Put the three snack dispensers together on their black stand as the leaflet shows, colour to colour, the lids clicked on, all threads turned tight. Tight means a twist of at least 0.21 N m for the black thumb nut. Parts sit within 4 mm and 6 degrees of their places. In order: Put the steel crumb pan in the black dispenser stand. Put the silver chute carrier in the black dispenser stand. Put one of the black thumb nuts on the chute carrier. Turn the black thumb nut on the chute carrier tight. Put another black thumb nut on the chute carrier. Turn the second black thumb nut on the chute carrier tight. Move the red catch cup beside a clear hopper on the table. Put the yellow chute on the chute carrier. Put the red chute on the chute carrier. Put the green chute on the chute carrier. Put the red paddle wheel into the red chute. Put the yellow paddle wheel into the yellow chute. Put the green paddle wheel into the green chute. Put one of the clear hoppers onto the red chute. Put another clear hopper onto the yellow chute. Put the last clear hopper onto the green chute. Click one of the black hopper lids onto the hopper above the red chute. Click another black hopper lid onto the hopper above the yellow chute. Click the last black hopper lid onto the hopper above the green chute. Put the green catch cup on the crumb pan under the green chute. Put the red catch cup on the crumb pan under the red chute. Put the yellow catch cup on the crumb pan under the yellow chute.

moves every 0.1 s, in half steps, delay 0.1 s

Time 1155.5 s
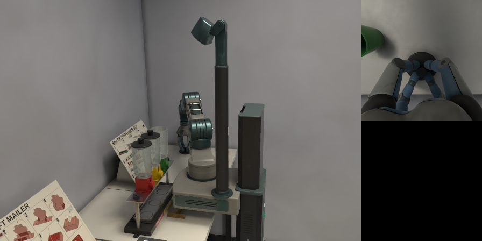C516 R499707795499600500450500587020t500480658i520500658m500520658r480500658e510612730

Ri473500484r524500486
R500494500i474500485
R500488500i474500485m500476486r524500486
R499476496m500475485
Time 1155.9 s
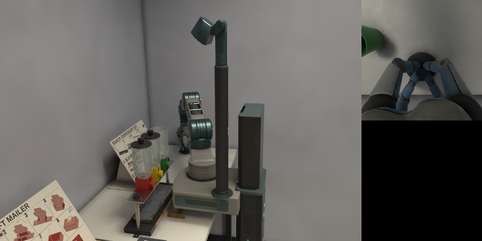C516 R499706795499600500450500587017t500482657i518500657m500518657r482500656e510611729

R495464491t500517491i473500484r525500486
R486454479499498498500m500474485e501464480
R476446462499494498500t500518490i472500483m501474484r525500485e497448469
R470442445500492500500r526500485
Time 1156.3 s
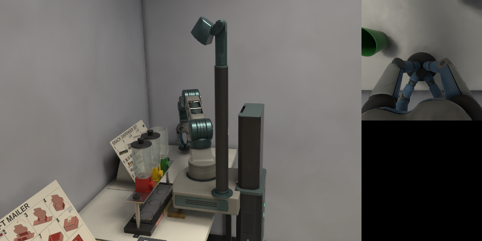C516 R498699793500600500449500586017t500482656i518500657m500518657r482500656e510606727

R459442432500490500500i471500482m501473483r526500484
R453446423498488501500
R451452422498486501500
R450460420498486501500
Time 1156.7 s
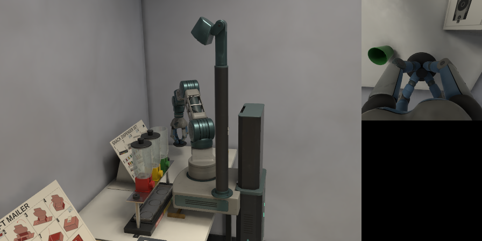C516 R490687779500600501443499582017t500482656i518500657m500518657r482500656e508591716

R449466418497488499500
R451476424497488499500
R459488434498490501500
R469504449498492501500
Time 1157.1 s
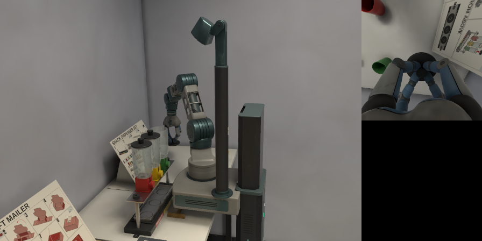C516 R478680760500600500435500576017t500482656i518500657m500518657r482500656e504580701

R480516469
R488518485
hold
R499500498500498500500
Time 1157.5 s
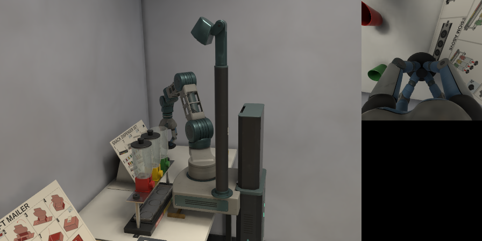C516 R475682754500600500433500574017t500482656i518500657m500518657r482500656e503579699

hold
R500500500
B497500500
B489500501
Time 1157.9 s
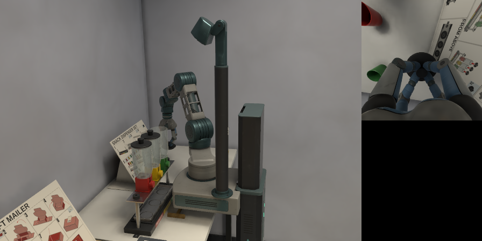C516 R474682754500600500432500574017t500482656i518500657m500518657r482500656e503579699

Ri471499482m501473483r526499484 B477500501
Ri471499482m501473483r526499484 B465500502
Ri471499482m501473483r526499484 B456500502
Ri471499482m501473483r526499484 B448500503
